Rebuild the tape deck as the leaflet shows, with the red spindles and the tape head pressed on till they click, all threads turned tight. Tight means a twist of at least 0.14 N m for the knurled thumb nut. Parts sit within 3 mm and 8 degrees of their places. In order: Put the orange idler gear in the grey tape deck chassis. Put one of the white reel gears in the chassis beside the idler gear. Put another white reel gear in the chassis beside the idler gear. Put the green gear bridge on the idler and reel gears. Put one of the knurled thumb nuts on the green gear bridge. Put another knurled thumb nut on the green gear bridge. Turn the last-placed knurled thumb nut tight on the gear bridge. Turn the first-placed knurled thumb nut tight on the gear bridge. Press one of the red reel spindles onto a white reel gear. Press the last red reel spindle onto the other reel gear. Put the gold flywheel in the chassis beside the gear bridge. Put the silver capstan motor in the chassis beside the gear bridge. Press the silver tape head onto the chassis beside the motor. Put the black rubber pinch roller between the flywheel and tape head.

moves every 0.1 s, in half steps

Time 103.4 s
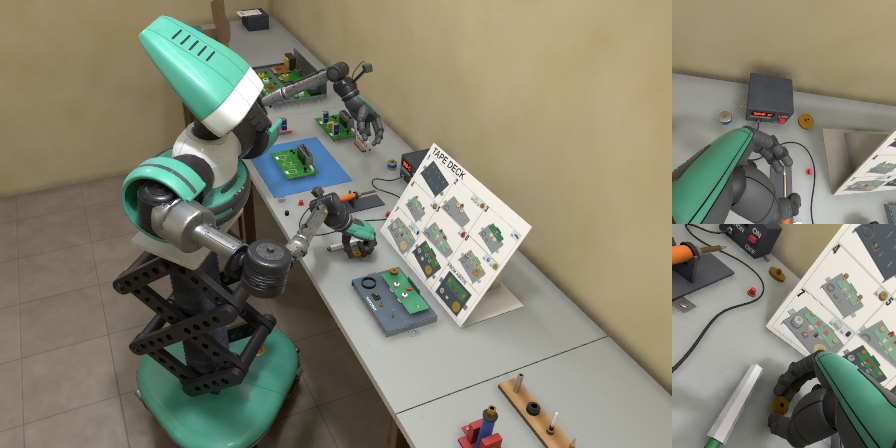C537 R523769581500600500592500539019t515529625i524563625m506563625r490540566l479539560e470709492 L533723659507560421427449454031t515476624i524430625m506430625r490460566l479461560e438723704

Rt500505500i500495500m500495500
Rt500501500i500495500m500501500
Ri500495500m500501500
Rt500506498i500499499m500497498r500500499
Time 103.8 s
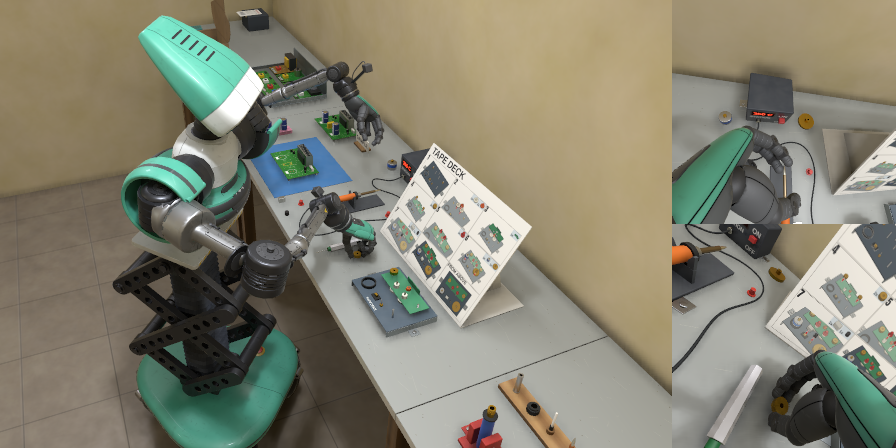C537 R523769581500600500592500539016t515529625i524558626m506562626r490540566l479539560e470709492 L533723659507560421427449454031t515476624i524430625m506430625r490460566l479461560e438723704

R500496498t501511497i499497498m500494498r500500497l500500498
R500488498t501513497l501500497
R500474500t501511498i499496499r500500497
R500464502r500500497l501501497
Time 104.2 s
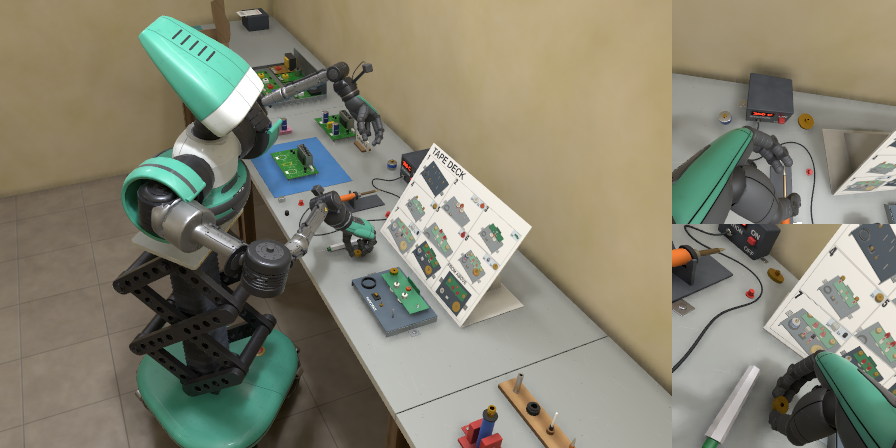C537 R523767581500600500592500539014t515531625i524559625m507561625r490540563l479539557e470708491 L533723659507560421427449454031t515476624i524430625m506430625r490460566l479461560e438723704

R500450500m500494498r500500497
R500436500r500500497l500500498
R500418500r500500497l500500498e502454498
R500410500
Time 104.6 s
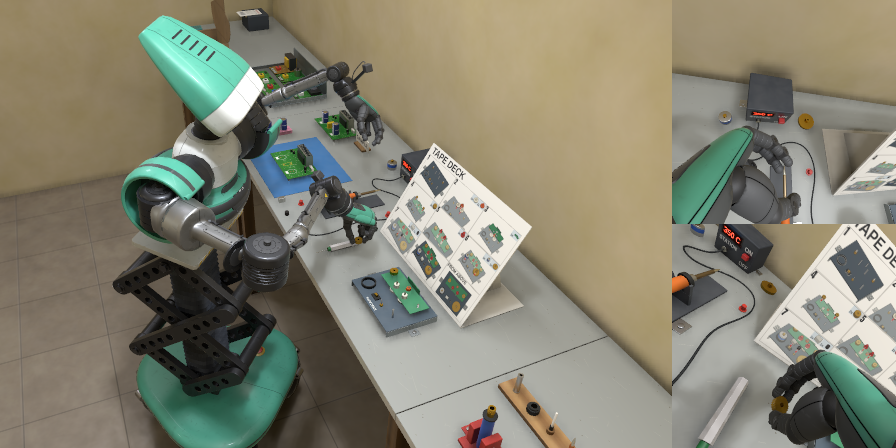C537 R523755581500600500592500539014t515531625i524559626m507561626r490540560l479540554e471702491 L533723659507560421427449454031t515476624i524430625m506430625r490460566l479461560e438723704

R500406500m499494498r500501497l500501498
R500418500
R500448500
R500480500r499501499l500501499
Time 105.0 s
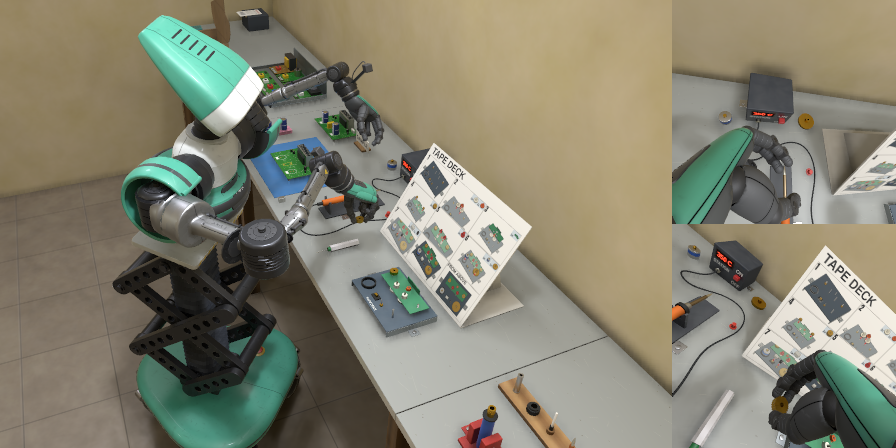C537 R523739581500600500592500539014t515531625i524559626m506561626r491541557l479541552e471694491 L533723659507560421427449454031t515476624i524430625m506430625r490460566l479461560e438722704

hold
hold
Rr500502499
B500500506
B499501517
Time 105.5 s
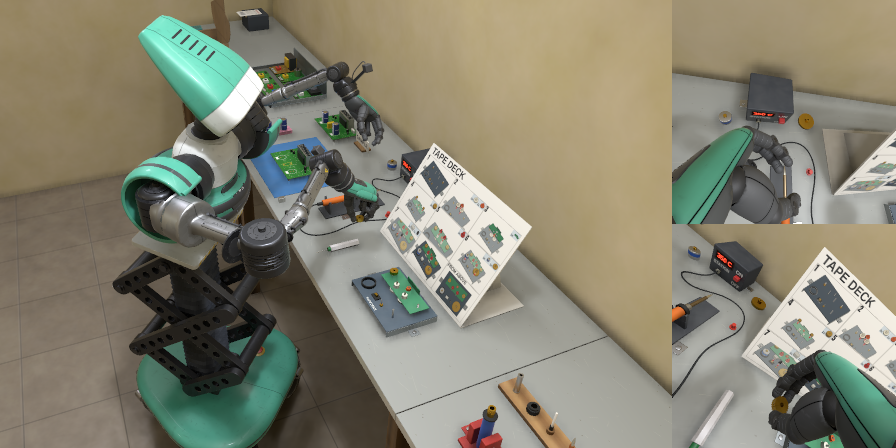C537 R523738582500600500592500539014t515531625i524559626m506561626r490543556l478542551e471694491 L533723659507560421427449454031t515476624i524430625m506430625r490460566l479461560e438722705

B498503530
B497504541
B497505552
B496505562
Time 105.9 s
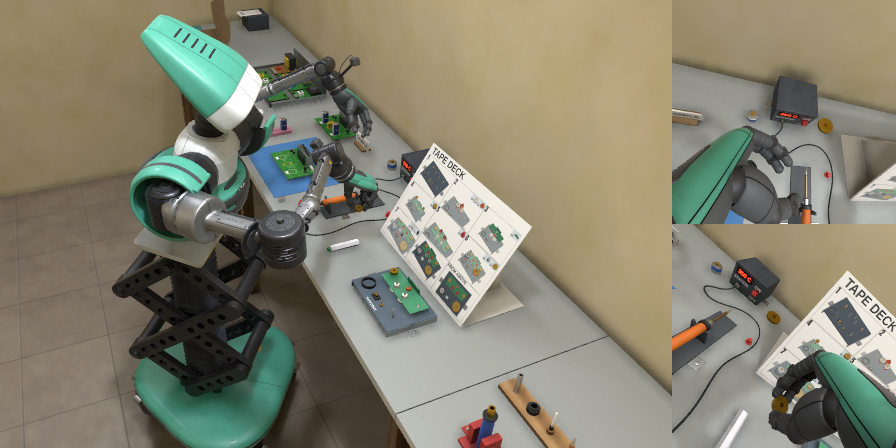C537 R523738593500600500588500547014t515531625i524559626m506561626r490543556l478542551e481694500 L526723671514560422432449448031t515476624i524430625m506430625r490460566l479461560e425722708

B496506570
B495506575
B495507579
B495507582
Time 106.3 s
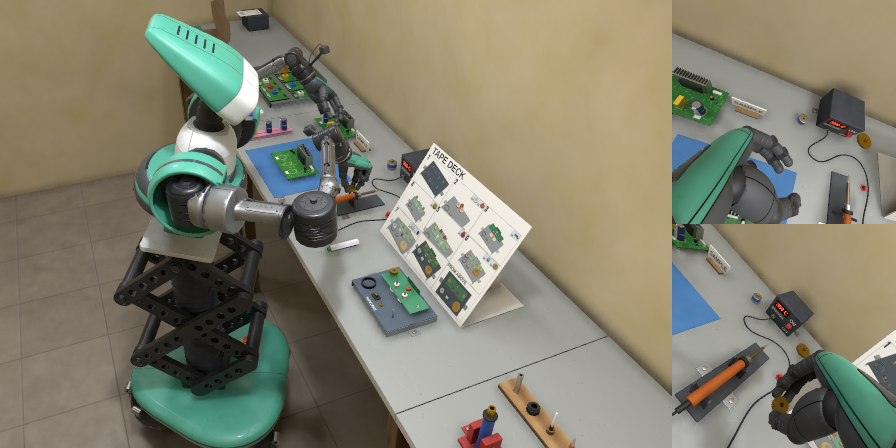C537 R518739621500600500575500566014t515531625i524559626m506561626r490543556l478542551e497694519 L503723698532560427446449434031t515476624i524430625m506430625r490460566l479461560e398722711

B495507583
B495506581
B495506576
B496506570
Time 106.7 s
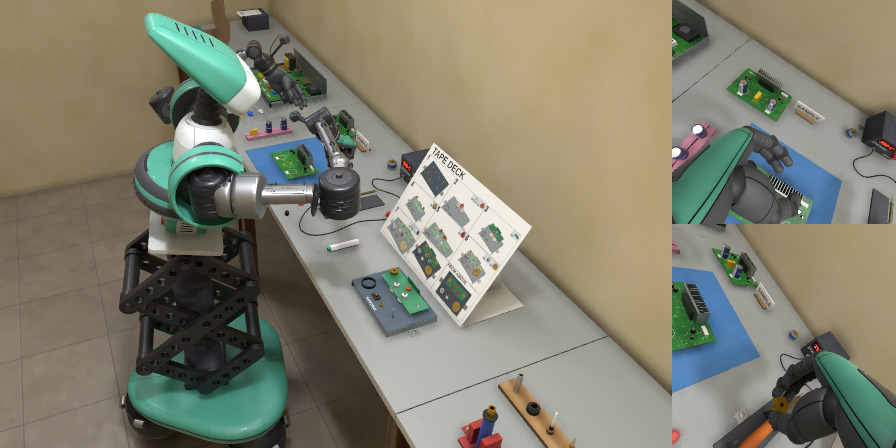C537 R507739648500600500558500582014t515531625i524559626m506561626r490543556l478542551e510694543 L474723719548560436462449423031t515476624i524430625m506430625r490460566l479461560e369722708

B497506563
B497505554
B497504543
B498502531
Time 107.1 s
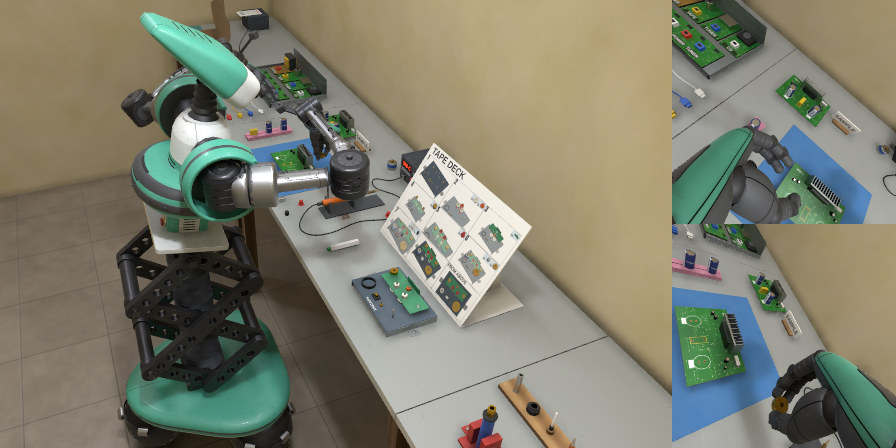C537 R496739663500600500545500589014t515531625i524559626m506561626r490543556l478542551e515694562 L454723729557560444474449418031t515476624i524430625m506430625r490460566l479461560e350723702

B499501519
hold
hold
hold
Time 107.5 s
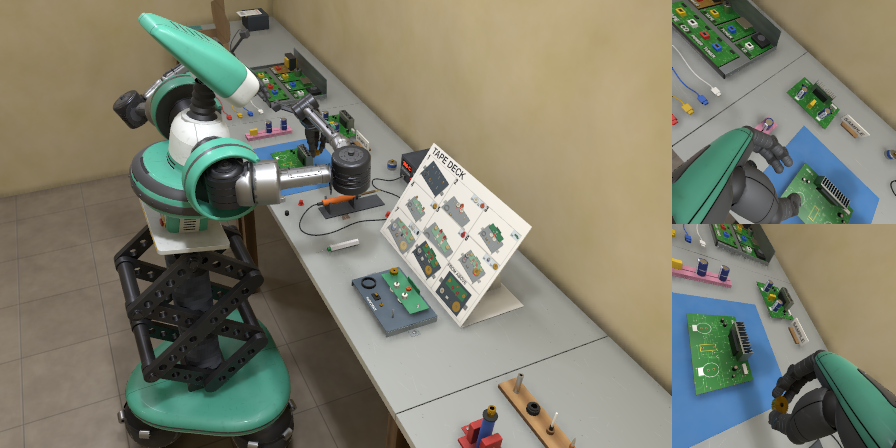C537 R493738667500600500541500591014t515531625i524559626m506561626r490543556l478542551e516694565 L447723731559560447478449417031t515476624i524430625m506430625r490460566l479461560e347723700

hold
Rt500509497l500500499
hold
hold
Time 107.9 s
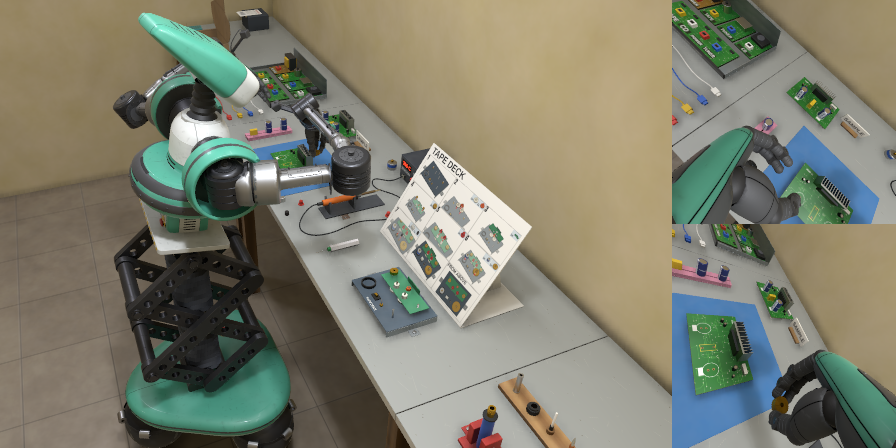C537 R493738667500600500541500591014t515531625i524559625m506561626r490543556l478542551e516694565 L447723731559560447478449417031t515476624i524430625m506430625r490460566l479461560e347722700

hold
R508490479500502500500
R520484456500504500500
R536486427500506500500
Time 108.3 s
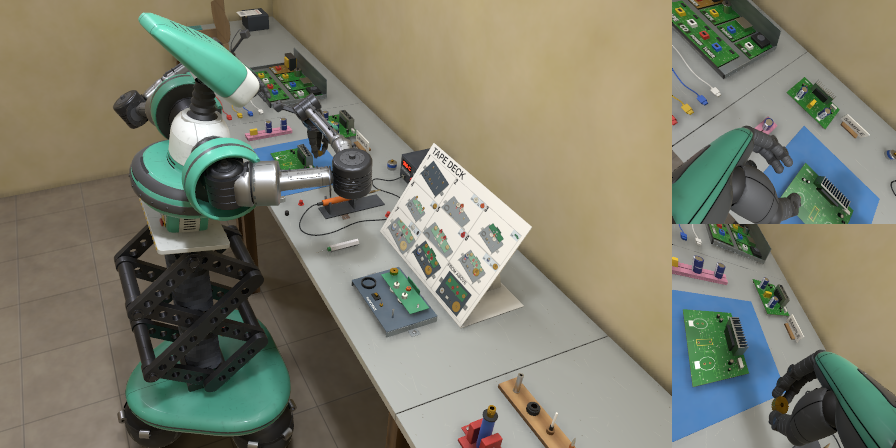C537 R496737662500600500543500590014t515531625i524559625m506561626r490543556l478542551e516694561 L447723731559560447478449417031t515476624i524430625m506430625r490460566l479461560e347722700

R544496408500510500500
R549500395500512500500e494504386
R549502393498514500500e484498387
R549504393498514500500e474498386
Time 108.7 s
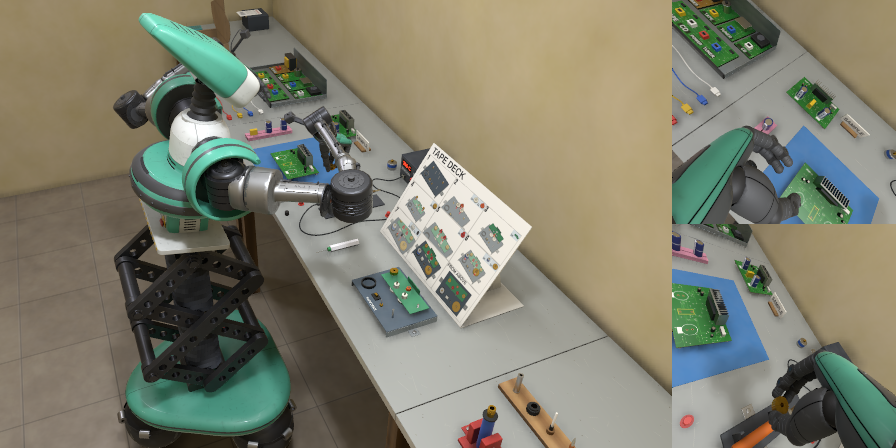C537 R504737643500600501549499587014t515531625i524559625m506561626r490543556l478542551e515695539 L447723731559560447478449417031t515476624i524430625m506430625r490460566l479461560e347723700

R549504393498516500500
R551504391498516502500
R551502393500518502500
R551502393500518500500
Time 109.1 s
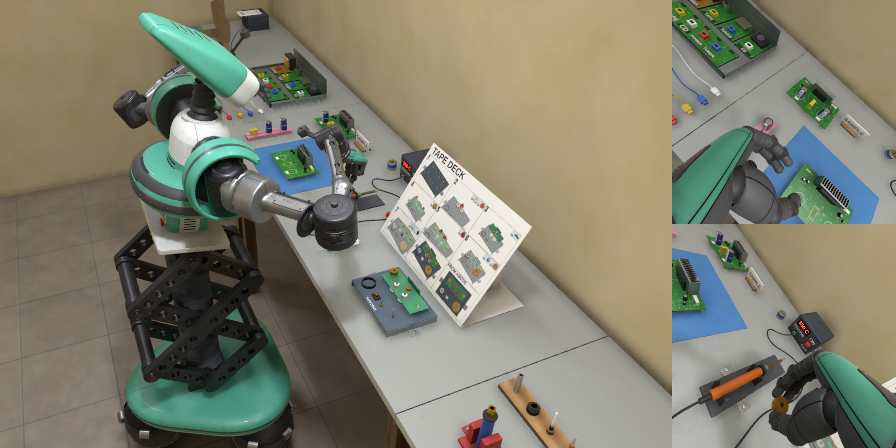C537 R516738619500600501561499580014t515531625i524559625m506561626r490543556l478542551e506696516 L447723731559560447478449417031t515476624i524430625m506430625r490460566l479461560e347722700

R549502393498518500500
R549502393498518500500
R551504393498518500500
R551504393498518500500
